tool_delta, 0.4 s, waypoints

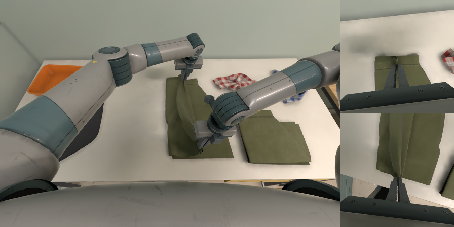R 125 598 195, -12 99 -6, 99 13 11, 4. L 76 652 605, -7 97 22, 99 5 11, 8. Base. Head 0 60. Camera 1518, 0 87 50, 100 0 0

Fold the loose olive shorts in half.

R497559528516498505498 L496510512504510507497 B500500500
